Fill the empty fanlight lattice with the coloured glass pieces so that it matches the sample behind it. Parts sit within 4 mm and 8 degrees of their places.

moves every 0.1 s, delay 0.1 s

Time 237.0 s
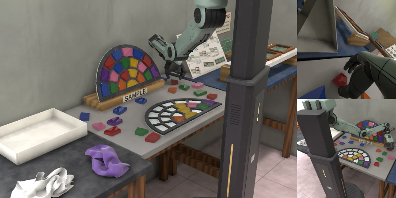C523 R541722868500600500600500501059t519517649i531595650m508594650r486550570e540659782

R500495500500472500500m500505500r500499506
R500496499500468499500r500499505
R500497500500466500500
R501498500500464500500
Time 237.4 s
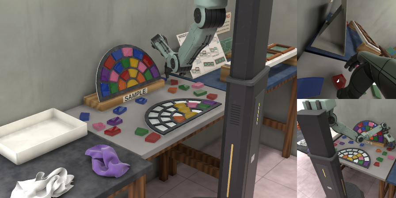C523 R541720868500600499591500540074t519510649i531602650m508603650r486549578e544671771

R501498500501464500500r500500501
R500498499501464501500
R500498500501464501500
R500499500500465501500
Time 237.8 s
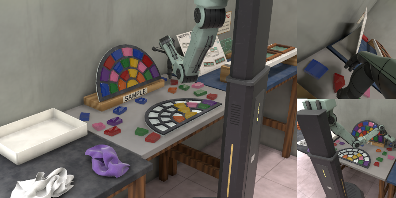C523 R542719867500600500550500586074t519509649i531603650m508603650r487549580e553682758

R500500500500466501500
R500500500500467501500
R501500500500468501500
R501499500500468501500
